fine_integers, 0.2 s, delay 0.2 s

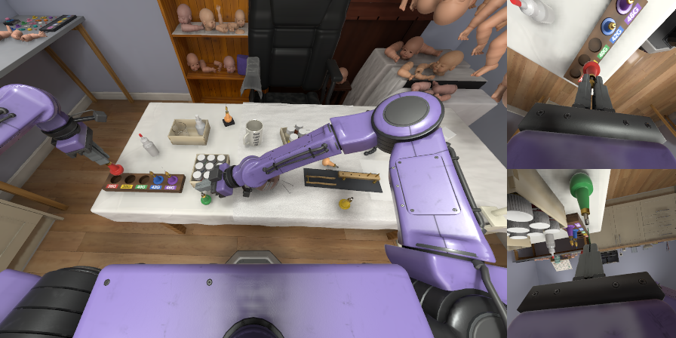R 371 179 131, 1 86 -50, -100 1 0, 0. L 444 498 195, -1 -1 -100, -91 -42 1, 10. Base. Head 0 58. Camera 119 1 651, 53 0 -85, 0 -100 0
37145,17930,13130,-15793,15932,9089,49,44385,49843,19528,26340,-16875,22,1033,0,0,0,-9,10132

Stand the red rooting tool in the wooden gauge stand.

37124,17909,13146,-15790,15927,9094,0,45768,56882,13475,30516,-7192,-85,0,8,0,2,-23,10110
